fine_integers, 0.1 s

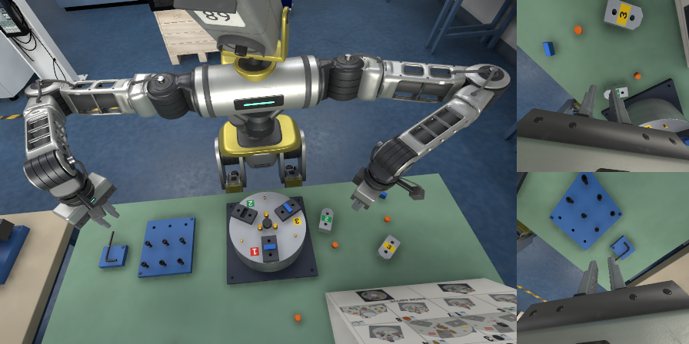R 289 -401 182, 0 0 -100, 86 -52 0, 20. L 286 247 121, -6 -6 -100, 67 -74 1, 24. Base. Camera 610 -21 757, -59 0 -81, 9 99 -6
28898,-40058,18171,-27334,-15442,68,1974,28559,24656,12075,28958,11130,-1260,2413,0,0,0

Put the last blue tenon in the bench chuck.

28906,-40080,18143,-27342,-15447,77,1974,26586,29243,10672,28516,11977,-1658,2413,-18,0,-2
